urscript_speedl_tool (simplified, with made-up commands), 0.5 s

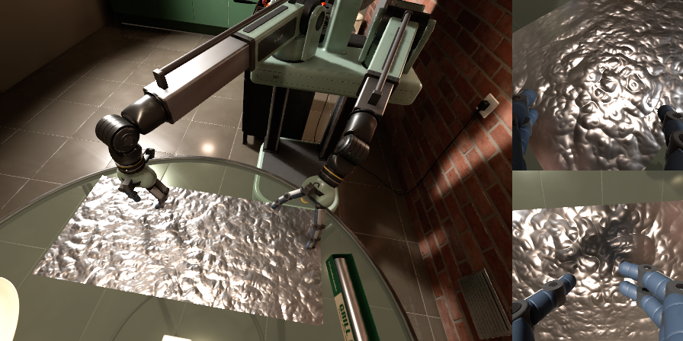R -255 589 372, -2 100 1, 99 2 -14, 46, tips 0 -32 145, 12 31 146, -12 31 146. L 145 588 316, -49 77 -42, -60 6 80, 126, tips 0 75 145, 12 -74 147, -12 -74 147. Camera 625, 6 76 64, 100 -8 0

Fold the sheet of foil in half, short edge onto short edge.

right: speedl(in_tool([0.001, -0.002, 0.022, 0.00, 0.00, 0.00]), a=5)
right: rq_move(162)
right: set_thumb([0.000, 0.000, 0.000])
right: set_index([0.000, 0.000, 0.000])
right: set_middle([0.000, 0.000, 0.000])
left: speedl(in_tool([-0.014, 0.004, 0.018, 0.00, 0.00, 0.00]), a=5)
left: rq_move(0)
left: set_thumb([0.000, 0.000, 0.000])
left: set_index([0.000, 0.000, 0.000])
left: set_middle([0.000, 0.000, 0.000])
